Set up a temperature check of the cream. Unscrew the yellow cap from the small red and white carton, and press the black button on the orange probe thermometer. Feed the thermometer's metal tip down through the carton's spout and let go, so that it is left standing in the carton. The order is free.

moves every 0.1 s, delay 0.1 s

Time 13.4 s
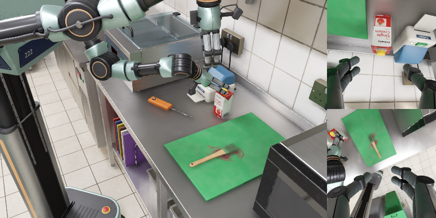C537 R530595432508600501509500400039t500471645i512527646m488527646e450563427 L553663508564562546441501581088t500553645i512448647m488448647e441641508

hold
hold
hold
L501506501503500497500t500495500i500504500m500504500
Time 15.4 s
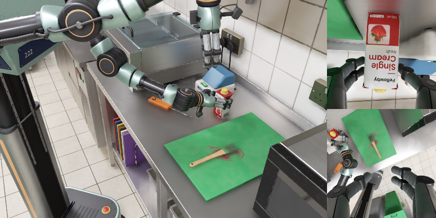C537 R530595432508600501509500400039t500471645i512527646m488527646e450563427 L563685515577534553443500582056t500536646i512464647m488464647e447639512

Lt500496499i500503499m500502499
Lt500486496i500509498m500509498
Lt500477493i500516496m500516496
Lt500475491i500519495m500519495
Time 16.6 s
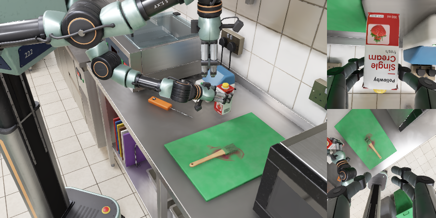C537 R530602431506600500487501401039t500471645i512527646m488527646e450568426 L562675510582535546451500587049t500532645i512466647m488466647e441642512

R497520496501518501500 L494490480500518500500
R497520496500517501500 L494491479500518500500
R497520496500517501500 L493492478500518499500
R497520496501518501500 L492493477500519499500
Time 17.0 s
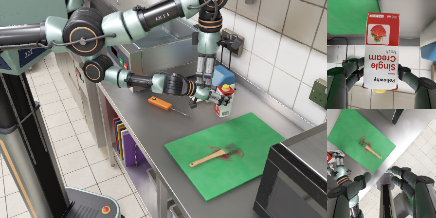C537 R530611430504600500462501407039t500471645i512527646m488527646e450572426 L560672500591535522476500597049t500532645i512466647m488466647e432647514

R497521496501518500500 L491493476500519500500
R497520496500517500500 L491492476500518500500
R497520496500518501500 L491493474500519500500
R496520496500518501500 L490494473500519500500
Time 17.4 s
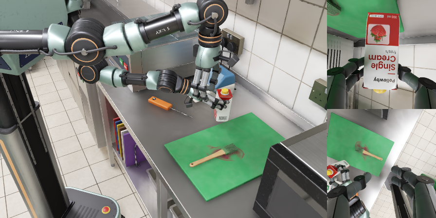C537 R530620428503600500439502421039t500471645i512527646m488527646e450579426 L557669489594535497503500600049t500532645i512466647m488466647e427649517

R496520496501517501500 L489494472500519499500
R496520496501517501500 L489494470500519499500
R496519495500518500500 L488494469500519500500
R496519496500517500500 L487495468500519500500
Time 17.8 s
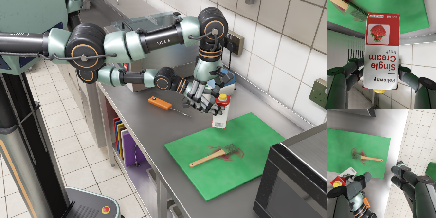C537 R530631426501600500418501443039t500471645i512527646m488527646e450584425 L552667475588535468534500594049t500532645i512466647m488466647e424650518

R496518497500516500500 L486495468500519500500
R496516498500514501500 L486496469500519500500
R496514498500513500500 L485496469500519500500
R496511498501511500500 L485496469500519500500
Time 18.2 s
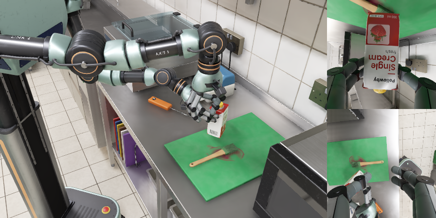C537 R529638425500600500407500462039t500471645i512527646m488527646e449587424 L546665461576535446558499581049t500532645i512466647m488466647e425650517

R496511498501509500500 L485496469500519500500
R496508497500508500500 L485496469500519500500
R496506498500506500500 L484497470500519501500
R497503499500504500500 L484496471499519500500
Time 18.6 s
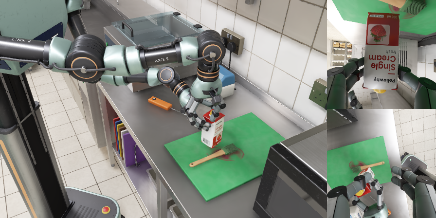C537 R529642424500600500404500474039t500471645i512527646m488527646e449590424 L540664447559535427578500563049t500532645i512466647m488466647e430648515

L484497471499519500500
L486497474500517500500
L487497476500515500500
L487497479500513500500
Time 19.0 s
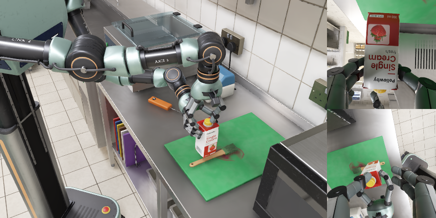C537 R529643424500600500403500475039t500471645i512527646m488527646e449589424 L533663435539534414591500541049t500532645i512466647m488466647e436645512

L488497481500512500500
L490497484500510500500
L491498487500509500500
L493498491500507500500
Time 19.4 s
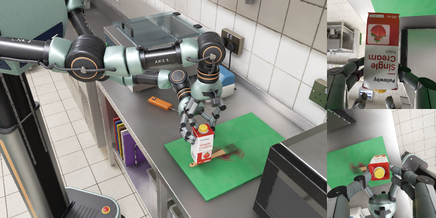C537 R529643424500600500403500475039t500471645i512527646m488527646e449589424 L529663428526534410596500528049t500532645i512466647m488466647e439643510

L494497493500505500500
hold
L497499499500501500500
hold
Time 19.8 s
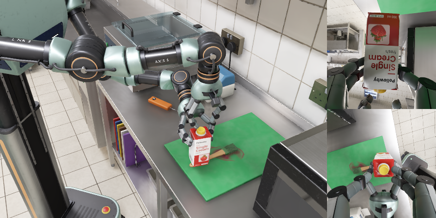C537 R529643424500600500403500475039t500471645i512527646m488527646e449589424 L528662425520534408598500522049t500532645i512466647m488466647e441641509

hold
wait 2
R495505500
R493512500
R493516500
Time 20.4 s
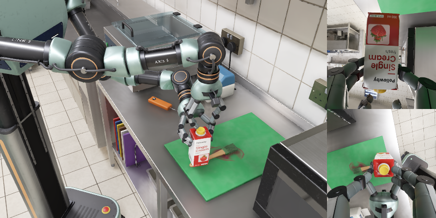C537 R529644424500600500403500475039t500471645i512527646m488527646e449591424 L528663425520534408598500522049t500532645i512466647m488466647e441641509

R495515500499500500500t500503500i500497500m500497500
R496512500t500504499
R496509501t500503500
R497504500t500506499i500496499m500496499
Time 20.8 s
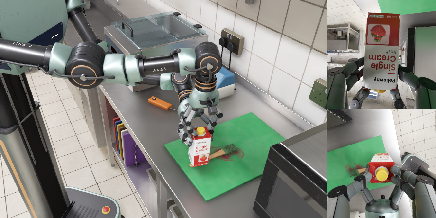C537 R528651424500600500403500475034t500474645i512525646m488525646e447596424 L528663425520534408598500522049t500532645i512466647m488466647e441641509

Rt500499500i500501500m500501500
Rt500499500i500500501m500500501
Rt500502501i500497501m500497501
hold
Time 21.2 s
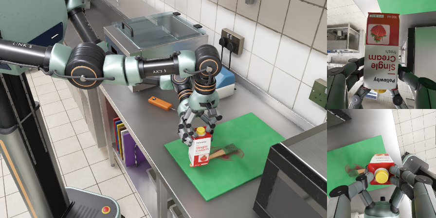C537 R528652424500600500403500475033t500475645i512525647m488525647e448595424 L528663425520534408598500522049t500532645i512466647m488466647e441641509

Ri500494500m500494500
Rt500505500i500494500m500494500
Rt500505500i500494500m500494500
Rt500503500i500494500m500494500
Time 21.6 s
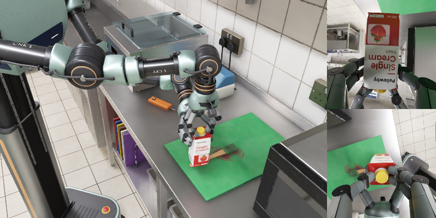C537 R528652424500600500403500475022t500479646i512518647m488519647e448595424 L528663425520534408598500522049t500532645i512466647m488466647e441641509

Rt500500499i500494500m500499500 L499498500
Rt500500499i500494499m500499499
Rt500507498i500496499m500494498
Rt500517494i500491496m500487495
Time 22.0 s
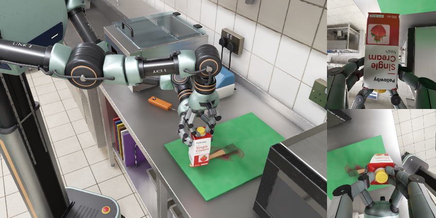C537 R528652424500600499403500475021t500478646i512514647m488518647e448595424 L528663425520534408598500522049t500532645i512466647m488467647e441641509

Rt500521492i500488494m500484494
hold
hold
Rt500521491i500487495m500483494
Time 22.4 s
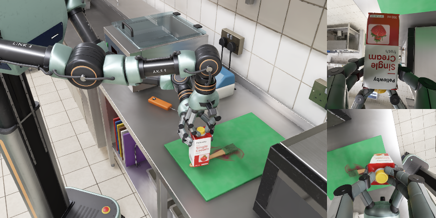C537 R528652424500600500403500475017t500481645i512513646m488517647e448595424 L528662425520534408598500522049t500532645i512466647m488466647e441641509

Rt500519493i500489496m500485495
R497499500500496499500
R497499500500492499500
R497499501500488500500t500520491i500487495m500483494
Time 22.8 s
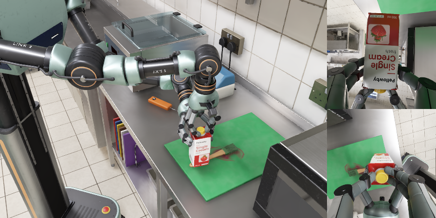C537 R528652424500600500404500471017t500481646i512513646m488517647e447596424 L528662425521534408598500522049t500532645i512466647m488466647e441641509

R497499501500484500500t500523489i500485493m500481492
R497499501500482500500t500525488i500484493m500479491
R497499500500481500500
R498499500500481500500i500483493m500480492
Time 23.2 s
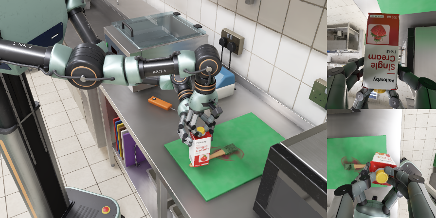C537 R528652424500600500415500447016t500482645i512513646m488516647e448595424 L528662425521534408598500522049t500532645i512466647m488466647e441641509

R497499500500481500500 Lt500476493i500523494m500522494
R497499501500481500500
R497499501500480500500
R497499501500480499500
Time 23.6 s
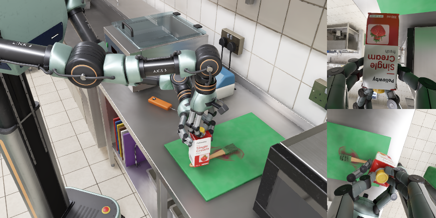C537 R528652424500600499432499426016t500482645i512513646m488516647e448594424 L528663425521534408597500523049t500532645i512466647m488466647e441641509

R497499501500481499500
R497499501500481500500
R497499501500482500500
R497499500500489500500 L499499500500501501500
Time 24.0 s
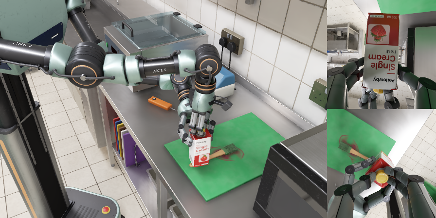C537 R528652424500600499455499411016t500482645i512513646m488516647e448595425 L528663425521534408598500522049t500532645i512466647m488466647e441641509

hold
R497499500 L499498500
hold
R496499500501498500500
R496499501501488500500
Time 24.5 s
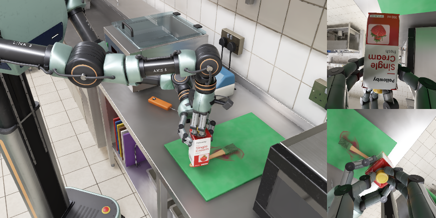C537 R528652424500600499458499409016t500482645i512513646m488516647e448594424 L528663425520534408598500521049t500532645i512466647m488466647e441641509

R496499501500476500500
R496499501500462500500
R496499501500451500500
R496499500500447500500
